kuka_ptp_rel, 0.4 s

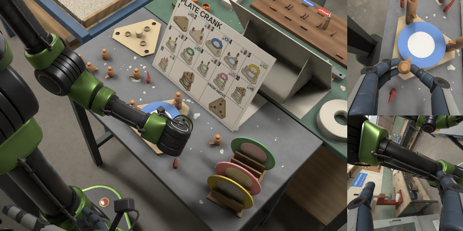R joints 57 9 128 20 115 -14, 121 -347 1420, -52 79 -32, 55 2 -83, 126, tips 0 -75 146, 12 74 147, -12 74 147. L joints -47 16 64 -47 -92 -116, 422 5 936, -21 44 -87, 91 41 -1, 18, tips 0 17 145, 12 -18 146, -12 -18 146. Torso joints 835. Base. Camera 228 -602 2019, 19 51 -84, 94 -35 0

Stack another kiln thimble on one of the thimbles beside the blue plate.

L: PTP_REL {A1 0.06, A2 0.12, A3 -0.27, A4 -0.01, A5 0.14, A6 0.07}
L: GRIP(24.0)
L: SET_thumb({thumb_x 0.0, thumb_y 13.2, thumb_z 3.4})
L: SET_index({index_x 0.0, index_y -12.4, index_z 3.3})
L: SET_middle({middle_x 0.0, middle_y -11.1, middle_z 2.8})
